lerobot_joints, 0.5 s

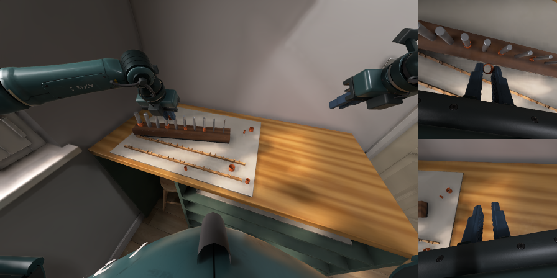R joints 126 79 -102 120 -99 76 42, 473 -349 233, 64 0 -76, 0 -100 0, 15. L joints 103 42 -95 105 -103 76 59, 542 156 140, 47 -6 -88, -10 -99 1, 15. Torso joints 265. Base. Head 1 42. Camera 113 2 418, 74 2 -67, 3 -100 0
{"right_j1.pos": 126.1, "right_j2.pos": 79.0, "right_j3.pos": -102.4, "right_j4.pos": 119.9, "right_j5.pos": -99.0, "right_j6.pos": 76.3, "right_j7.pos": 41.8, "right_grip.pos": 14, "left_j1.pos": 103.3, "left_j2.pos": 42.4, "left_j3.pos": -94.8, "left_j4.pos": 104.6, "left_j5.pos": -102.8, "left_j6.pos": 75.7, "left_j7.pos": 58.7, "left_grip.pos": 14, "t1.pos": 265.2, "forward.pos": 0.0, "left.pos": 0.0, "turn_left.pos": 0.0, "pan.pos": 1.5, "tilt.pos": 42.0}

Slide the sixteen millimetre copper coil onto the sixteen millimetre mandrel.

{"right_j1.pos": 126.0, "right_j2.pos": 79.0, "right_j3.pos": -102.4, "right_j4.pos": 120.0, "right_j5.pos": -99.1, "right_j6.pos": 76.2, "right_j7.pos": 41.9, "right_grip.pos": 14, "left_j1.pos": 102.6, "left_j2.pos": 41.6, "left_j3.pos": -95.4, "left_j4.pos": 101.3, "left_j5.pos": -103.1, "left_j6.pos": 74.2, "left_j7.pos": 56.5, "left_grip.pos": 0, "t1.pos": 265.4, "forward.pos": 0.0, "left.pos": 0.2, "turn_left.pos": 0.0, "pan.pos": 1.5, "tilt.pos": 42.0}
